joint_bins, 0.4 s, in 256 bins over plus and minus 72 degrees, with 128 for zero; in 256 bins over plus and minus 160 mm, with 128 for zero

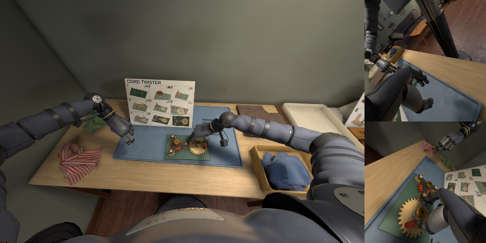R joints 47 53 -75 107 79 -46 -32, 435 -140 81, 1 -1 -100, 23 97 -1, 33, tips 15 23 124, 24 71 125, 6 71 125, -10 40 65, -22 40 56. L joints 70 51 -87 85 -64 83 79, 460 240 144, 0 0 -100, 64 77 0, 38, tips 15 -21 124, 24 -73 126, 6 -74 125, -10 -41 66, -21 -39 60. Torso joints 787. Camera 124 -9 691, 60 -7 -79, -12 -99 0

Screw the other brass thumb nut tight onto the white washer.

141 109 124 100 163 84 44 89 128 128 128 128 128 128 128 128 128 128 128 129 128 128 130 128 128 128 128 128 128 128 101 128 128 128 128 128 128 128 128 128 128 128 128 128 128 128 129
